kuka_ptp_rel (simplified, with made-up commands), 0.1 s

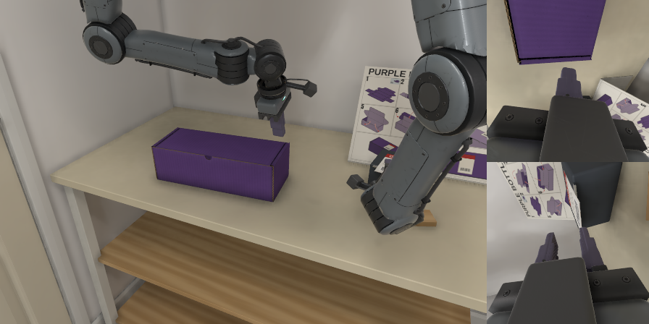R joints -16 25 -41 60 40 38 133, 347 -272 105, 96 24 -13, -14 1 -99, 36. L joints 12 20 -77 103 18 -82 151, 307 4 179, 34 2 -94, 94 3 34, 0. Torso joints 761. Base. Camera -507 -353 567, 76 44 -47, 48 -88 -3

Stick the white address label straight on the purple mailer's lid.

R: PTP_REL {A1 1.79, A2 -1.55, A3 0.76, A4 -3.79, A5 -0.90, A6 1.76, A7 0.22}
R: GRIP(30.0)
L: PTP_REL {A1 0.01, A2 -0.09, A3 -0.10, A4 -0.07, A5 0.04, A6 0.01, A7 0.06}
